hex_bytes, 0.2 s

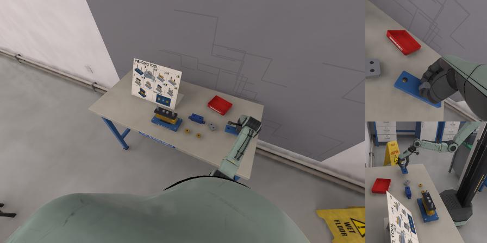R 372 826 537, -1 100 2, 44 -2 90, 14, tips 20 39 148, 31 71 150, 9 73 149, -14 52 67. Base. Camera 1713, 0 81 59, 100 0 0

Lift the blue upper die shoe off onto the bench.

7DB80986E800800800FEF800800800800800800800800800800800800800800800
